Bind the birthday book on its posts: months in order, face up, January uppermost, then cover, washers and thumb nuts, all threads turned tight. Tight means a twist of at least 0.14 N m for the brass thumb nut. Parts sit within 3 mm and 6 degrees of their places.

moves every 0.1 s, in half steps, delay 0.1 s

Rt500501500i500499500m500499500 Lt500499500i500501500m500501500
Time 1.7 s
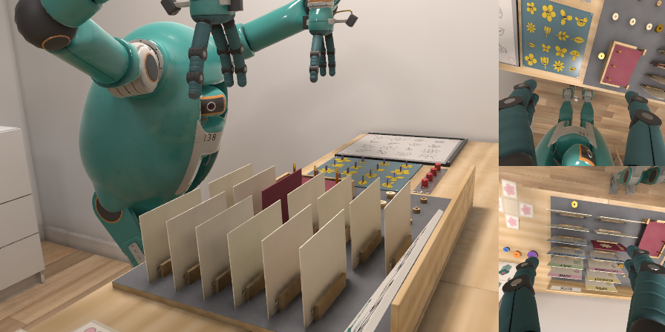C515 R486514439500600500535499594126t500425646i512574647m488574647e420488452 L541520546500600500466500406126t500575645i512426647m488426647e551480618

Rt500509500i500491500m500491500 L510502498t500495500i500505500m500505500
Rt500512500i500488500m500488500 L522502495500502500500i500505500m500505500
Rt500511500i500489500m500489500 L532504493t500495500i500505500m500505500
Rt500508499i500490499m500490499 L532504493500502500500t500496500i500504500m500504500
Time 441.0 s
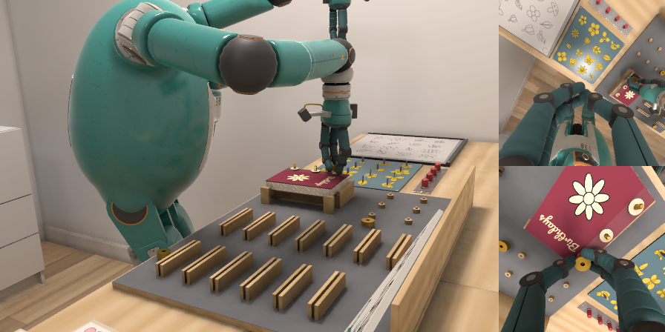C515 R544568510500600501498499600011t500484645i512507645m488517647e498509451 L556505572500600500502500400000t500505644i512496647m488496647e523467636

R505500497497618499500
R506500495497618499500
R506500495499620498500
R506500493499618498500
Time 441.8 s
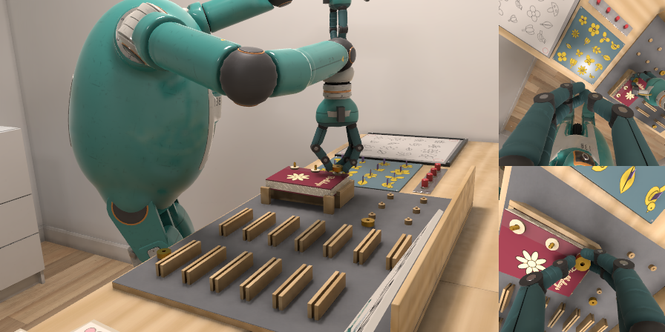C515 R545568511500600501600500492011t500483645i512506645m488516647e498514453 L556505572500600500502500400000t500505644i512496647m488496647e523467636

R500500491497618499500
R499502494500618500500
R497502495500618500500
R497502495498618501500
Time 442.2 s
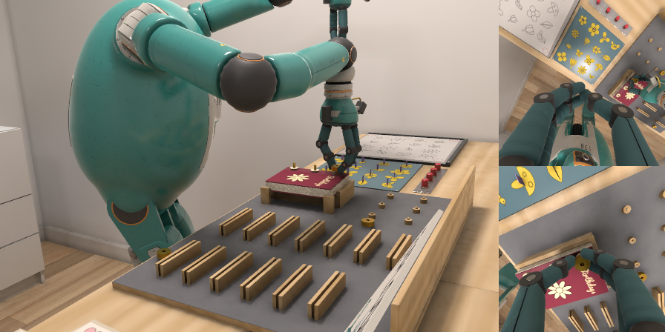C515 R546568511500600501546500411011t500483645i512506645m488516647e498518453 L557506572500600500502500400000t500505644i512496647m488496647e523467636

R496502495498618501500
R496502497500610500500e496512502
R497502499500568500500i500497499
R497500499t500508497i500498500m500490497
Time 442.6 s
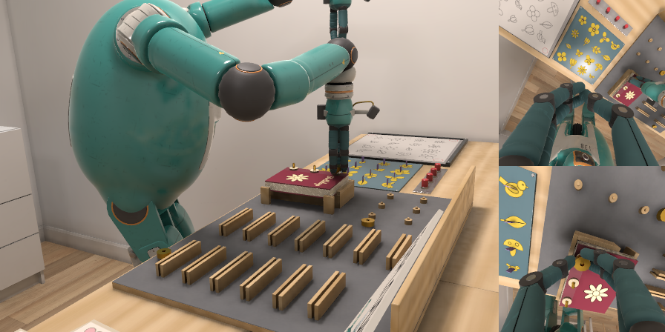C515 R546568510500600501472500404011t500483645i512506645m488516647e497520454 L557506572500600500502500400000t500505644i512496647m488496647e523467636

R496500500498498501500t500503499i500499500m500496499
R496500500498484501500t500499500i500501500m500501500
R496500502500448500500t500498500i500502500m500502500
R496500502501412502500t500497500i500503500m500503500
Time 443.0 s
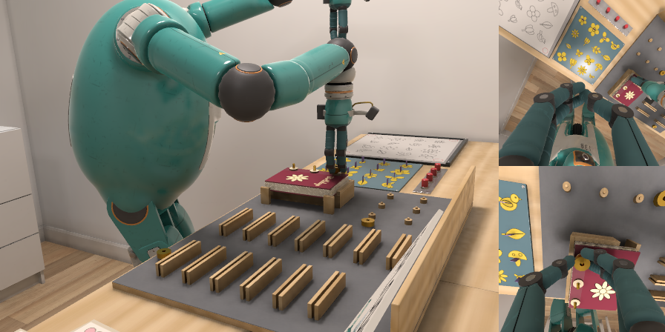C515 R546568510500600500467500406013t500482645i512507646m488517647e497520454 L557505572500600500502500400000t500505644i512496647m488496647e523467636

R497500499499390503500t500496500i500504500m500504500
R497500499500382500500t500496500i500512500m500504500
R498500501500382500500t500496500i500513500m500502500
R500500500501382502500t500497500
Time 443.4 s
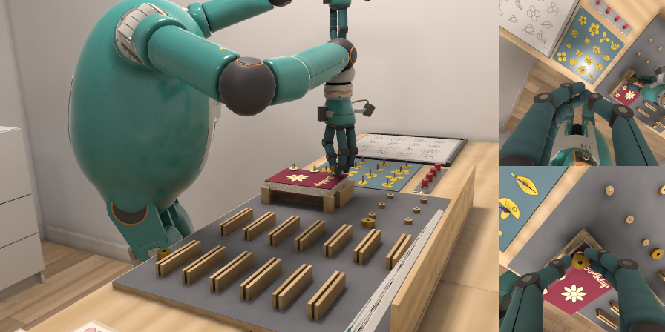C515 R545568510500600500542500409023t500477645i512513646m488521647e498517453 L556505572500600500502500400000t500505644i512496647m488496647e523467636

R500498500501382502500t500501500i500504501
R500500500500382500500t500503500
R500500500500382500500
R499500498501382502500i500499500
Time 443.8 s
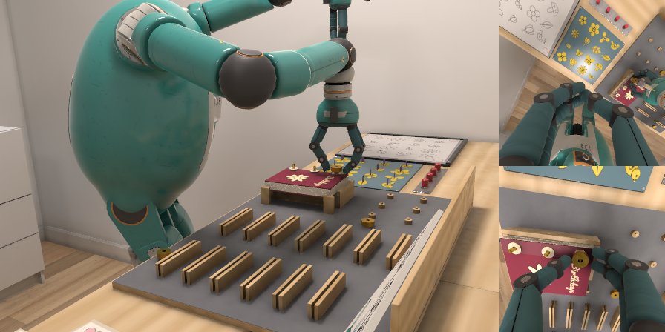C515 R545568510500600500597500475029t500476645i512522647m488521647e498514452 L556505572500600500502500400000t500505644i512496647m488496647e523467636

R499500498501384502500
R500500500501382502500e504482498
R500500500500382500500
R500500500500382500500
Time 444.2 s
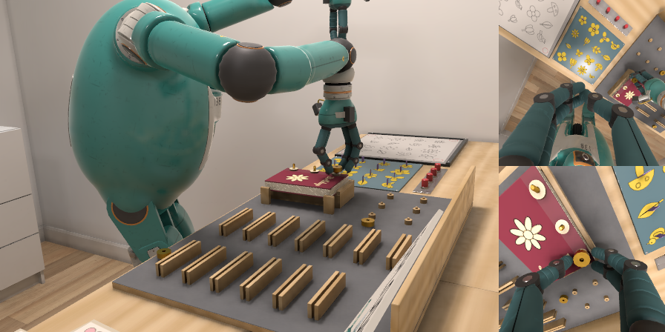C515 R545568510500600500580500560027t500478645i512522647m488521647e498511452 L556505572500600500502500400000t500505644i512496647m488496647e523467636

R500500500501382502500
R499500498501382502500
R499500498500382500500
R500500500500384500500
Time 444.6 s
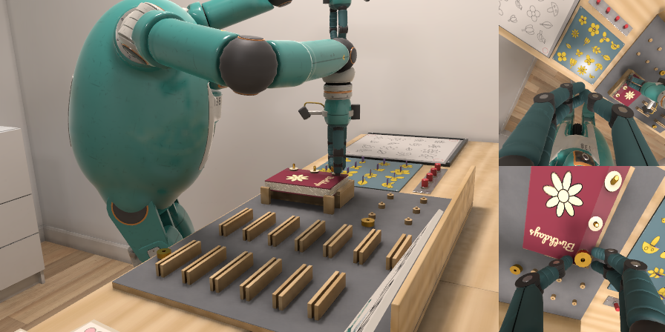C515 R545568510500600500491500600027t500478645i512522647m488521647e499508451 L556505572500600500502500400000t500505644i512496647m488496647e523467636

R500500500500384500500
R502500499500380500500
R502500499500382500500
R500500500499384503500
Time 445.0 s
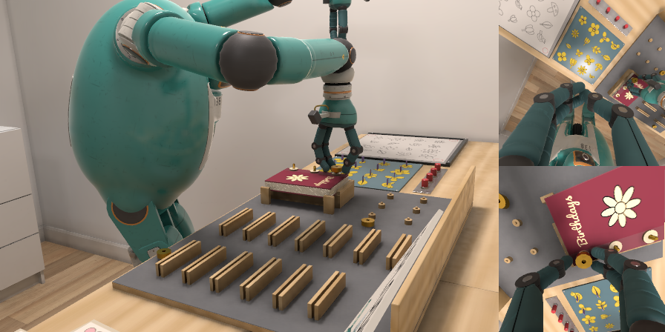C515 R545568510500600500424500565027t500478645i512522647m488521647e499507451 L556505572500600500502500400000t500505644i512496647m488496647e523467636

R500500500499382503500
R501500502501382502500
R500500500500382500500e502486499
R500500500500390500500
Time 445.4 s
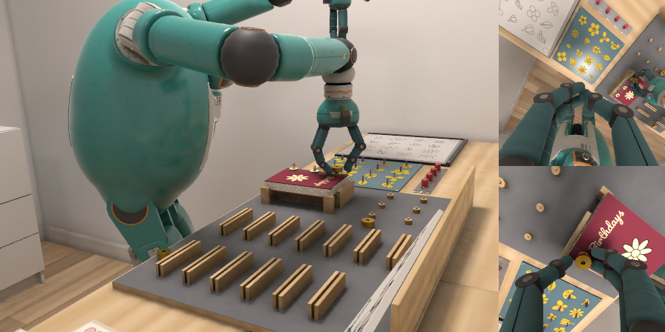C515 R545568510500600500402500481027t500478645i512522647m488521647e499506451 L556505572500600500502500400000t500505644i512496647m488496647e523467636

R500498500501432502500
R500500500501478502500
R502500499500496500500
hold
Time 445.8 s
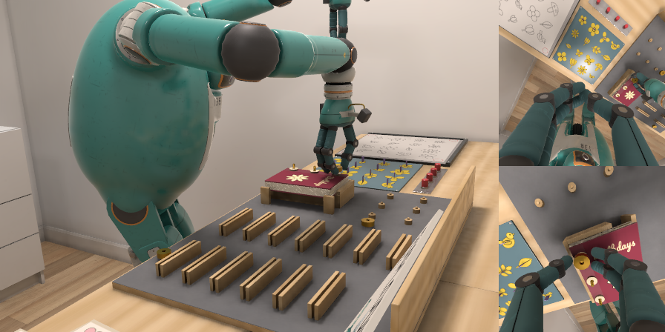C515 R545568510499600500424499434027t500478645i512522647m488521647e500504451 L556505572500600500502500400000t500505644i512496647m488496647e523467636

hold
hold
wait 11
R498500501500496500500t500505500i500494500m500494500
R497502504500492500500
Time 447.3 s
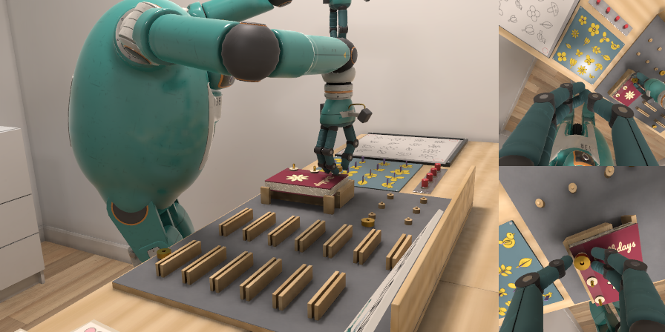C515 R545568510500600500425500434027t500478645i512522647m488521647e500504451 L556505572500600500502500400000t500505644i512496647m488496647e523467636

R498502501500498500500t500505500i500494500m500494500
R500500500500506500500t500499500i500494500m500494500
R500500500500510500500i500494500m500499500
R500500500500518500500i500494500m500499499
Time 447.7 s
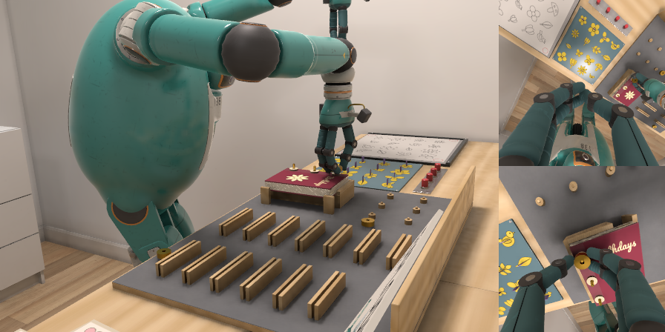C515 R545568510500600500425500434018t500480646i512514647m488516648e500504451 L556505572500600500502500400000t500505644i512496647m488496647e523467636

R500500500499552498500t500501500i500499500m500497499
R500500500499588498500t500506498i500497498m500493498
R498500501502608499500t500510497i500494497m500490497
R500500500502616499500t500512496i500492496m500488496
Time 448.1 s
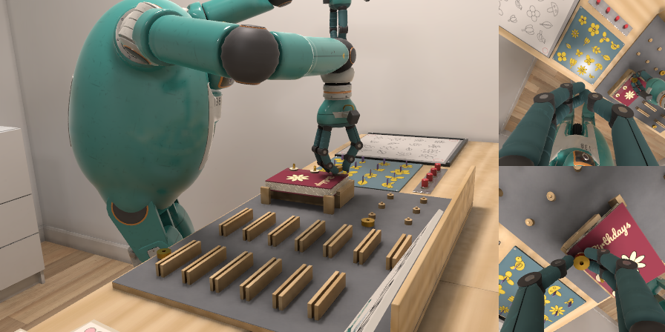C515 R545568510500600500403500477016t500481645i512511647m488515647e500505451 L556505572500600500502500400000t500505644i512496647m488496647e523467636

R500500500499616498500t500512495i500491496m500487495
R501500502499618498500
R501500502500618500500t500508497i500496498m500490496e501502502
R501500502500620500500t500509497i500495498m500489496
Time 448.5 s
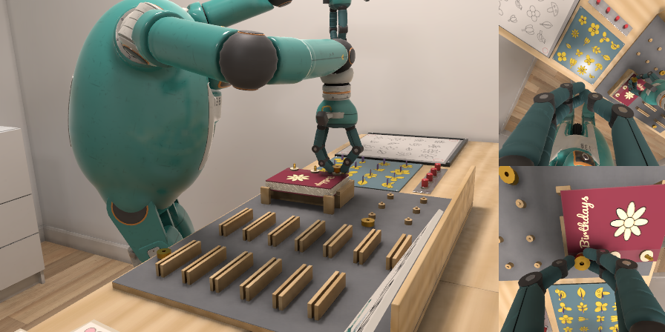C515 R544568510500600500428500569014t500482645i512510646m488515647e499507451 L556505572500600500502500400000t500505644i512496647m488496647e523467636

R503498501499618498500t500510496i500494498m500487495
R502500499499618498500t500511496i500493498m500486495
R502500499499618498500
R504500498499618498500i500493497
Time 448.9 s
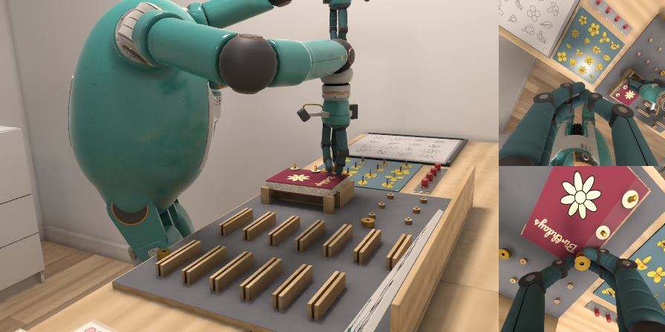C515 R544568511500600500498500600014t500482645i512510646m488515647e499509451 L556505572500600500502500400000t500505644i512496647m488496647e523467636

R504500498500618500500t500511496
R503500496498620501500
R502500495497620499500
R503500496499618498500e498506501
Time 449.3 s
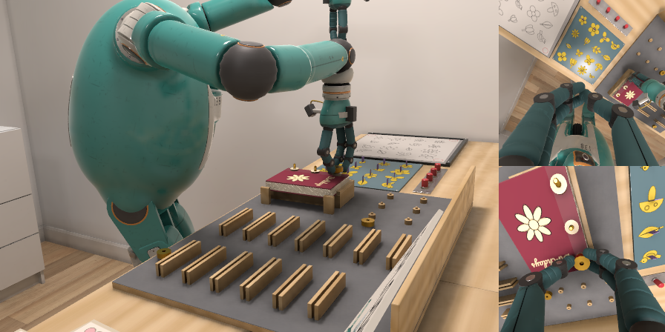C515 R544568511500600500577500564014t500482645i512510646m488515647e499512452 L556505572500600500502500400000t500505644i512496647m488496647e523467636

R503500496499618498500
R500500496498618501500
R500500496498618501500
R498500496500618500500
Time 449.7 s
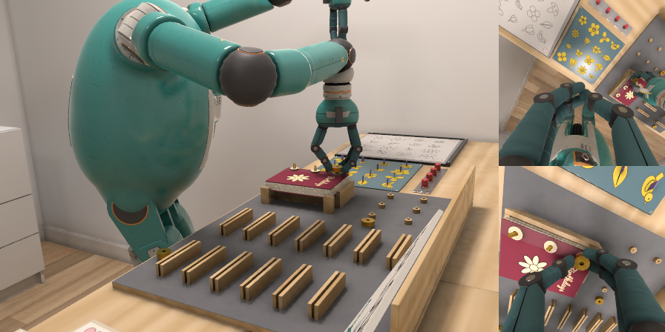C515 R545568511500600500598500481013t500482645i512510646m488515647e498514453 L556505572500600500502500400000t500505644i512496647m488496647e523467636

R498500496500618500500
R498502496500618500500
R496502497498620501500i500495498e498510501
R497502499498618501500
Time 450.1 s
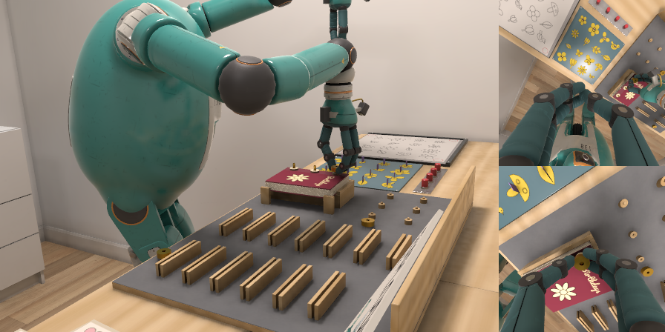C515 R545568511500600501546500411013t500482645i512510646m488515647e498517453 L556505572500600500502500400000t500505644i512496647m488496647e523467636

R497502499500618500500
R497500499499610498500
R496500500500568500500
R496500502500524500500t500509497i500496499m500489496
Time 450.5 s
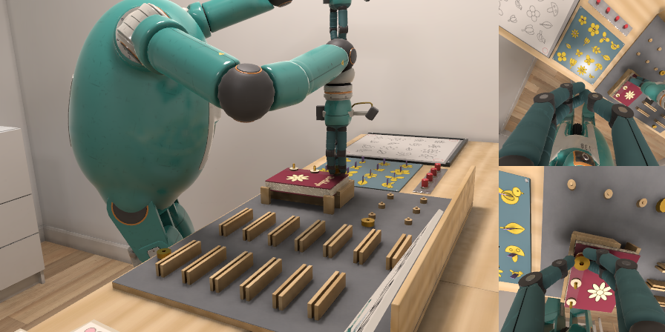C515 R545568510500600500464500407014t500482645i512510646m488515647e497521454 L556505572500600500502500400000t500505644i512496647m488496647e523467636

R498500501500500500500t500503499i500499500m500496499
R496500502499484503500t500499500i500501500m500501500
R497500504499448503500t500498500i500502500m500502500
R497500504501410502500t500497500i500503500m500504500
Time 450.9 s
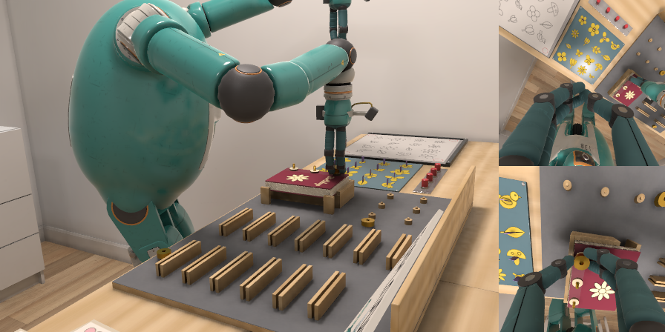C515 R545568510500600500479500402018t500480645i512512647m488516647e497520454 L556505572500600500502500400000t500505644i512496647m488496647e523467636

R498500501500390500500t500496500i500503500m500504500
R500500500500384500500t500496500i500508500m500505500
R500500500501384502500t500499500
R500500500501382502500t500501500m500502499
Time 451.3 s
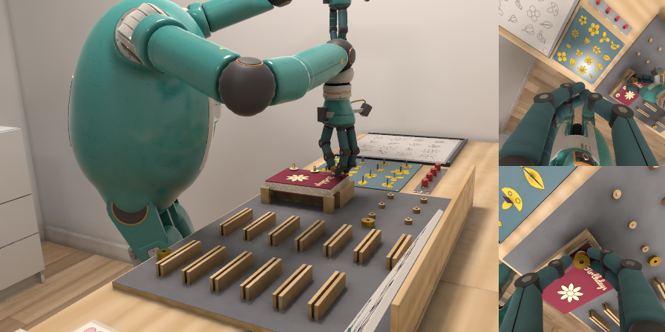C515 R545568511500600500551500414026t500476645i512517647m488521647e498518453 L556505572500600500502500400000t500505644i512496647m488496647e523467636

R500498500501382502500
R497500499500382500500
R499500498500384500500
R500500500501382502500
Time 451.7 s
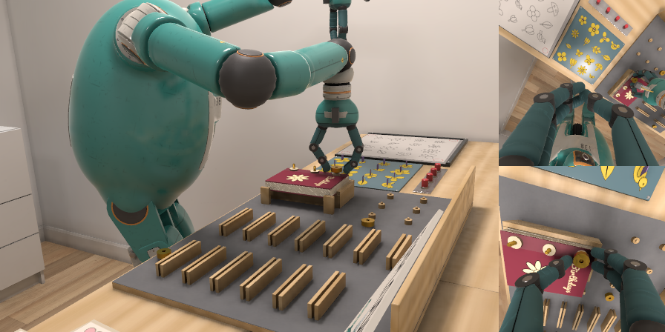C515 R545568511500600500599500486027t500477645i512521647m488522646e498515453 L556505572500600500502500400000t500505644i512496647m488496647e523467636

R500500500501382502500e503480496
R499500498501382502500
R499498498500382500500
R500500500500382500500
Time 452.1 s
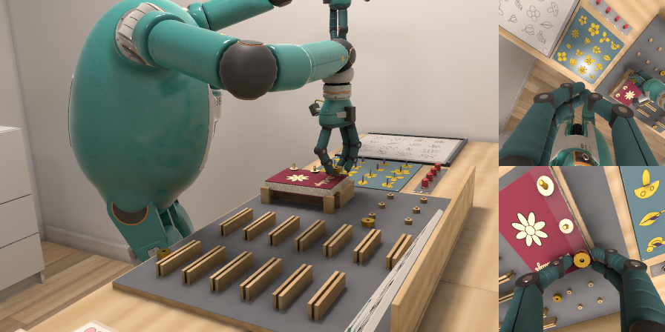C515 R545568510500600500573500569027t500477645i512521647m488522646e498511452 L556505572500600500502500400000t500505644i512496647m488496647e523467636

R500500500501382502500
R499500498501382502500
R500500500500382500500
R500500500500382500500
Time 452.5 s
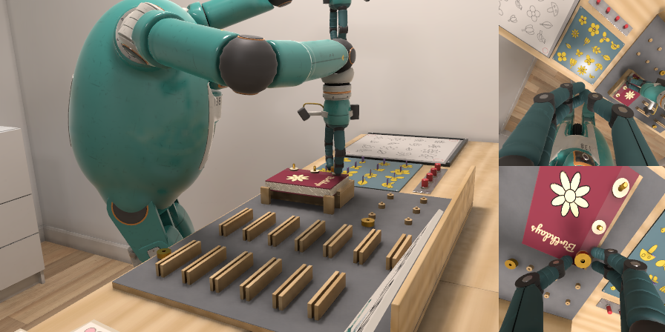C515 R545568510500600500492500600027t500477645i512521647m488522646e499509451 L556505572500600500502500400000t500505644i512496647m488496647e523467636

R500500500501382502500
R502500499501384502500
R502500499500384500500
R500500500500382500500
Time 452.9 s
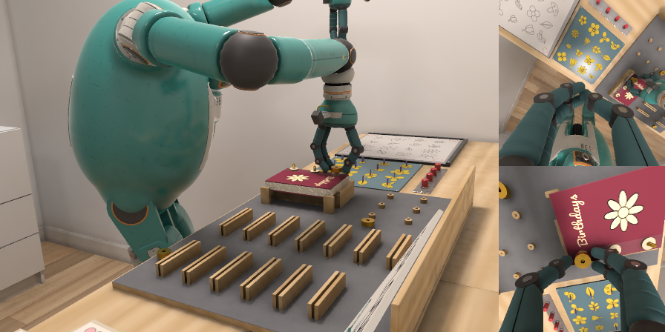C515 R545568510500600500417500556027t500477645i512521647m488522646e499507451 L556505572500600500502500400000t500505644i512496647m488496647e523467636

R500500500500382500500
R500500500500382500500
R500500500501382502500e503486501
R500500500501390502500
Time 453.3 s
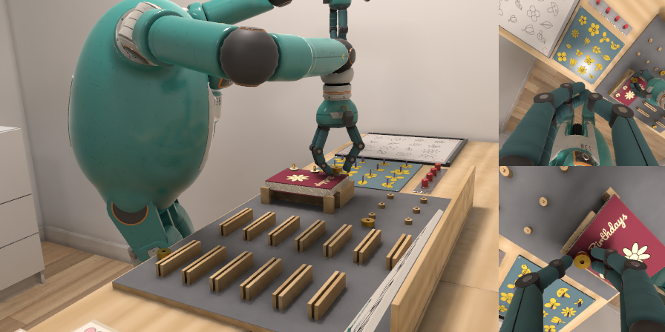C515 R545568510500600500408500460027t500477645i512521647m488522646e499505451 L556505572500600500502500400000t500505644i512496647m488496647e523467636

R502500499500432500500
hold
R501498502500496500500
hold
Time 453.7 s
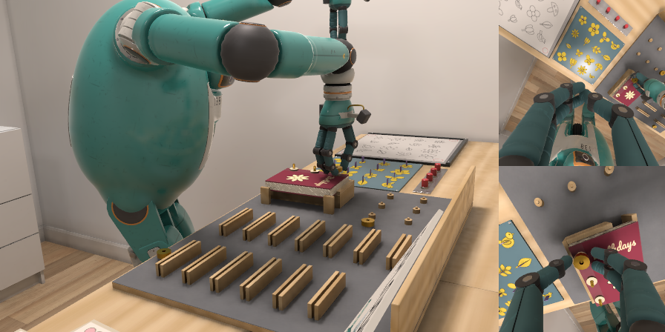C515 R545568510500600500424500435027t500477645i512521647m488522646e499504451 L556506572500600500502500400000t500505644i512496647m488496647e523467636

R500500500
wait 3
R499500498
hold
R500500500
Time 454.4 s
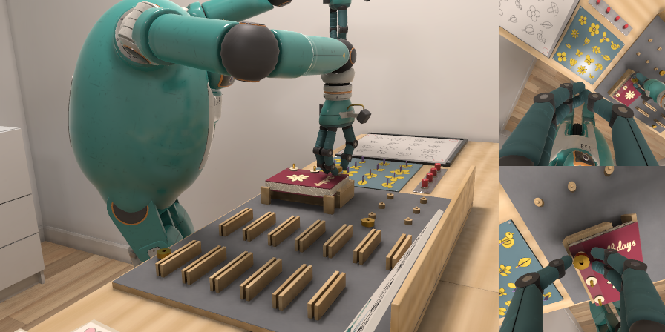C515 R545568510500600500424500434027t500477645i512521647m488522646e499504451 L556505572500600500502500400000t500505644i512496647m488496647e523467636

hold
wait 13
R500500500500496500500t500502500i500498500m500499500
R502502499500492500500t500505500i500495500m500495500
R502502499500498500500i500495500
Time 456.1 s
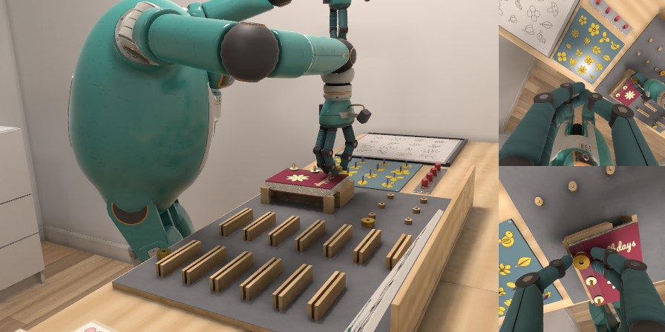C515 R545568510500600500426500432024t500479645i512520647m488521646e499504451 L556505572500600500502500400000t500505644i512496647m488496647e523467636

R500500500500506500500t500499500i500495500m500495500
R500500500500510500500t500499500i500495500m500495500
R500500500500518500500i500495500m500495500
R500500500499552498500i500495500m500499500
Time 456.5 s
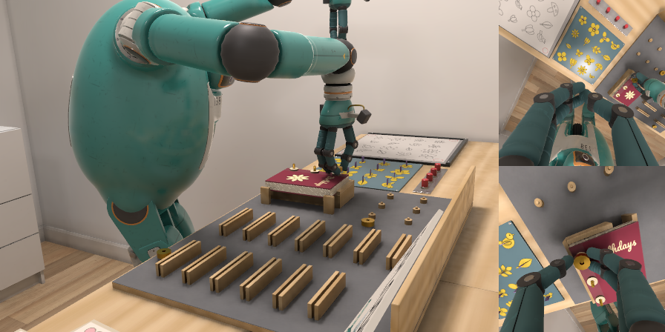C515 R545568510500600500423500437020t500479646i512515647m488516647e499504451 L556505572500600500502500400000t500505644i512496647m488496647e523467636

R500500500499588498500i500495500m500501500
R498500501500608500500i500495500
R498500501500616500500t500503499i500498499m500496499
R500500500499618498500t500508497i500496497m500492497
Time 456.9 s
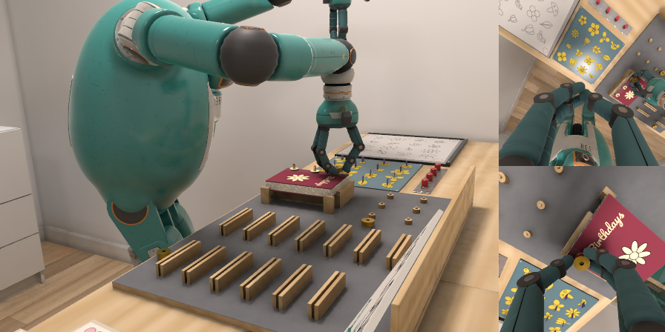C515 R545568510500600500400500499018t500479646i512510647m488518647e499505451 L556505572500600500502500400000t500505644i512496647m488496647e523467636

R501500502499618498500t500512496i500493496m500488496
R501500502499618498500t500512496i500493497m500487496e500502500
R501500502499618498500
R503498501499618498500i500493497m500487495
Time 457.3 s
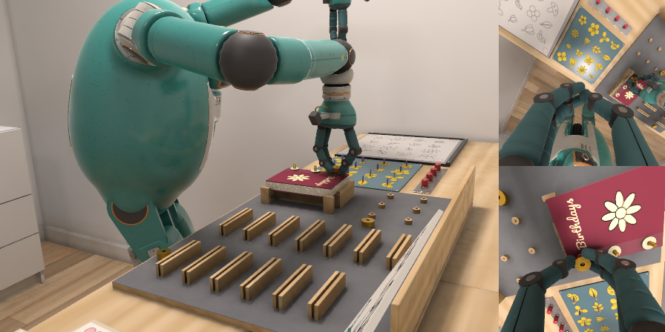C515 R544569510500600500436500577012t500483644i512508645m488517647e499507451 L556505572500600500502500400000t500505644i512496647m488496647e523467636

R503500501501618497500m500486495
R504500500501618497500
R504498500499618498500
R505500497499618498500
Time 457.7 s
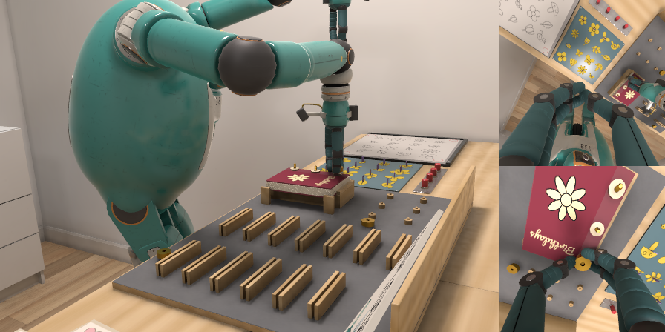C515 R544569511500600500530500595012t500483645i512507645m488517647e498510452 L556505572500600500502500400000t500505644i512496647m488496647e523467636

R505500497499620498500
R505498496497618499500e501504502
R504500494498618501500
R506500493499618498500
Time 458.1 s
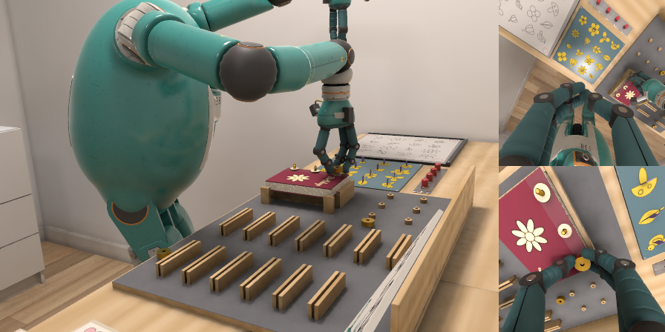C515 R544569511500600500589500546012t500483645i512507645m488516647e498512452 L556505572500600500502500400000t500505644i512496647m488496647e523467636

R504500494499618498500
R503500492499618498500
R501500493498620501500i500495498
R499502494498620501500
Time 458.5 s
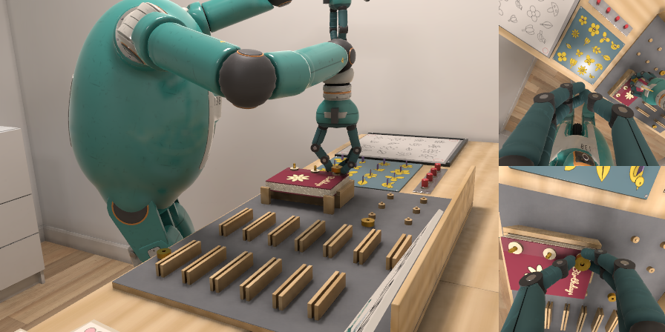C515 R545568511500600501591500460012t500483645i512507645m488516647e498515453 L556505572500600500502500400000t500505644i512496647m488496647e523467636

R499502494497618499500
R497502495498618501500e497510499
R496502495500618500500
R496502495500618500500
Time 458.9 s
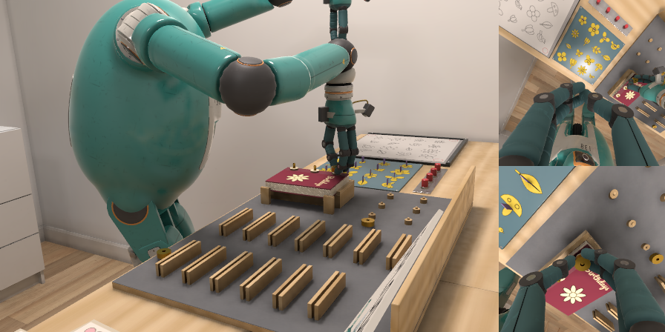C515 R546568511500600500514500401012t500483645i512507645m488516647e498519454 L557506572500600500502500400000t500505644i512496647m488496647e524467636

R495502498498608501500
R496502500498568501500
R496500500t500508497i500496499m500490497
R496500500500498500500t500503499i500499500m500496499
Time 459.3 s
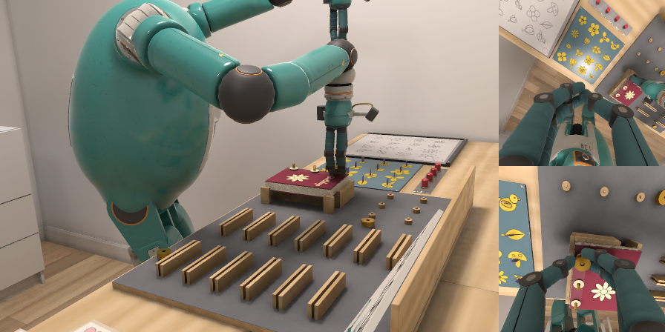C515 R546569510500600500463500407012t500483645i512507645m488516647e497521454 L557505572500600500502500400000t500505644i512496647m488496647e523467636

R496500500500484500500t500499500i500501500m500501500
R496500502498452501500t500498500i500502500m500502500
R496500502499418503500t500497500i500503500m500503500
R496500502501398502500t500496500i500504500m500504500
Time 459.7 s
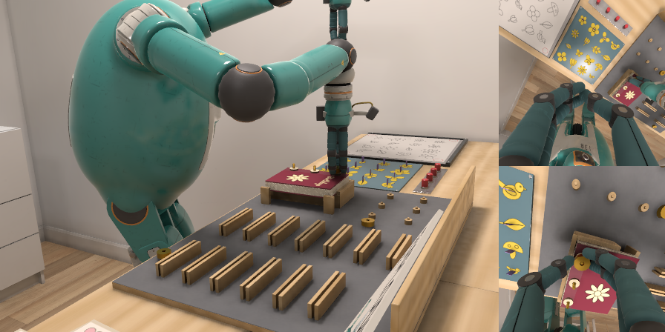C515 R545569510500600500487500401017t500480645i512510646m488518647e497520454 L556505572500600500502500400000t500505644i512496647m488496647e523467636

R497500499501390502500t500496500i500511500
R499500498500390500500i500512499
R500500500500390500500t500501500i500510500m500501499
R499500503501390502500t500501500i500504500
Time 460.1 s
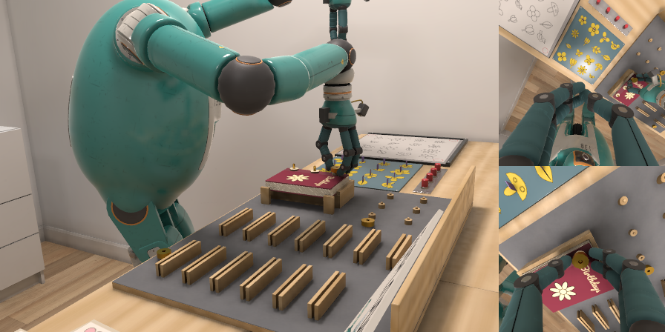C515 R545569510500600500563500423028t500476645i512520646m488521647e498517453 L556505572500600500502500400000t500505644i512496647m488496647e523467636

R498500501501392502500i500500501
R499500498500392500500e503480496
R500500500500390500500
R500500500501390502500
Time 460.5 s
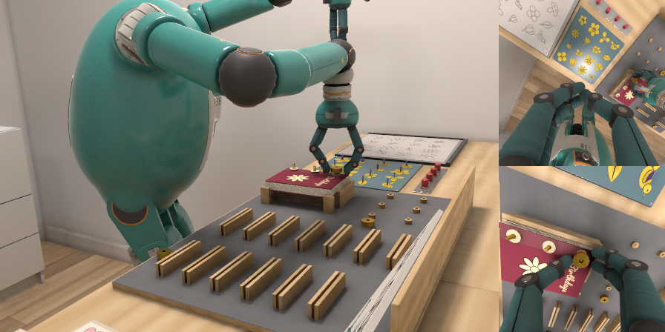C515 R545569511500600500600500505028t500477645i512522647m488521646e498513452 L556505572500600500502500400000t500505644i512496647m488496647e523467636

R499500498501392502500
R499500498500390500500
R500500500500392500500
R500500500500392500500
